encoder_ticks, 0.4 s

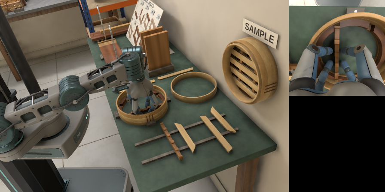R joints 111 -136 76 14 -66 90 22, 429 123 25, 0 1 -100, 35 94 1, 41, tips 0 -30 157, 30 0 157, 0 30 157, -30 0 157. Torso joints 471. Base. Camera 624 -701 720, -17 79 -59, 98 11 -15
3314,497,2915,2204,1296,3068,2294,41,0,-30,157,30,0,157,0,30,157,-30,0,157,471,0,0,2048

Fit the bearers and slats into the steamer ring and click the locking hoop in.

3263,541,2810,2315,1313,3065,2324,40,0,-30,158,30,0,158,0,29,158,-30,0,158,474,0,0,2048
